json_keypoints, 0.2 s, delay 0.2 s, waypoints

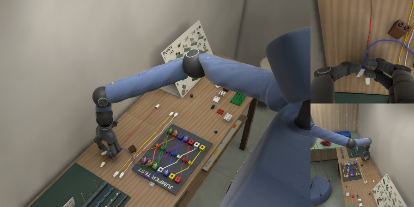R 869 -6 23, 1 5 -100, -99 -13 -2, 6, tips 0 -14 157, 15 14 158, -15 15 160. Base. Camera -81 654 1445, 49 -52 -69, -73 -68 -1
{"arm": {"points": [867.4, -11.8, 142.8, 881.8, -4.4, 23.2, 856.1, -7.6, 22.7], "thumb": [0.0, -13.8, 156.8], "index": [15.2, 14.3, 158.0], "middle": [-15.2, 14.7, 159.6]}, "base": [0.0, 0.0, 0.000]}

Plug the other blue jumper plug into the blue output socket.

{"arm": {"points": [867.4, -12.3, 153.6, 878.7, -5.3, 33.9, 858.9, -7.8, 33.6], "thumb": [0.0, -10.0, 154.8], "index": [15.2, 12.3, 158.0], "middle": [-15.2, 8.7, 157.6]}, "base": [-0.1, 0.0, 0.001]}
